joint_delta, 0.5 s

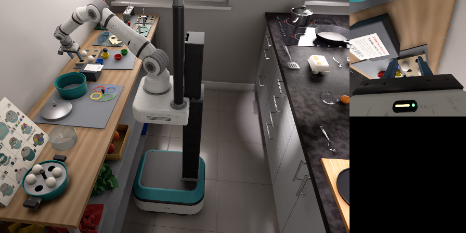R joints 21 52 75 -27 53 -85, 661 -313 130, -7 -36 -93, 99 -16 -1, 52. Torso joints 598. Base. Camera -191 1341 1106, 9 -75 -66, -99 -11 -1

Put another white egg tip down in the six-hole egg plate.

R610606299573483141500 B500500500
